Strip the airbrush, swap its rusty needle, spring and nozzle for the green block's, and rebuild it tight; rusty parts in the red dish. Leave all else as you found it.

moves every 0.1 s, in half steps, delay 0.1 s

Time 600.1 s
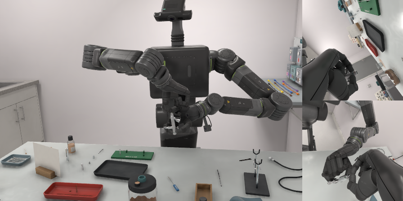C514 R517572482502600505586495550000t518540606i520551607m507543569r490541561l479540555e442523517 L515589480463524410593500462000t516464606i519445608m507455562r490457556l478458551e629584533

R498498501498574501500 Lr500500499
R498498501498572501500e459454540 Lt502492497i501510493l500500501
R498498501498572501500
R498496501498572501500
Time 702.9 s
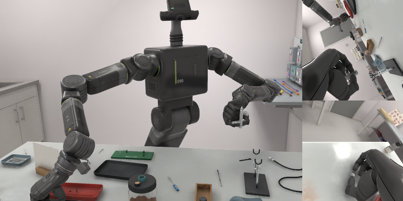C514 R419628420494600497415494448008t517531606i518564608m507544574r490540566l479539560e423552506 L579589491519529406598499520000t518464606i519445608m507455562r489457555l477458551e646581597

Rt500502500i500495500
hold
Rt500501500i500495500
Rt500502500i500495500
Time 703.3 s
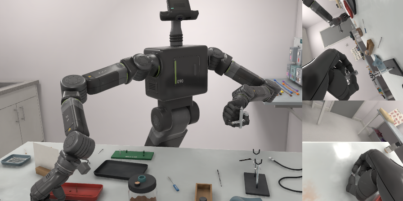C514 R419628420494600497415494448001t517535606i518558608m507544574r490540566l479539560e423552506 L579589491519529406598499520000t518464606i519445608m507455562r489457555l477458551e646581597

Rt500502500i500495500
Rt500498500i500499500
Rt500500499i500499499m500500499r500500499l500500499
Rm500500497r500500497l500500497
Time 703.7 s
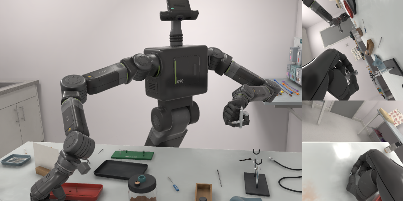C514 R419628420494600497415493448000t517536606i519554608m507544574r490540566l479539560e423552506 L579589491519529406598499520000t518464606i519445608m507455562r489457555l477458551e646581597

Rt501502499i501498499
Rm500500497r500500497
Ri500498499m500500497r500501498l501501498
Rt500502500
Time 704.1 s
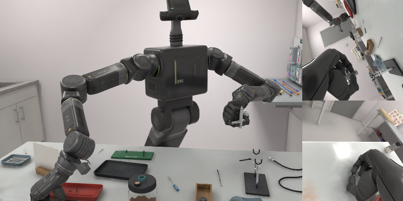C514 R419628420494600497415493448000t518536606i519554608m507544571r490540563l478539557e423552506 L579589491519529406598499520000t518464606i519445608m507455562r489457555l477458551e646581597

Rr500501498
Rl500500499 Lt502480489
hold
hold
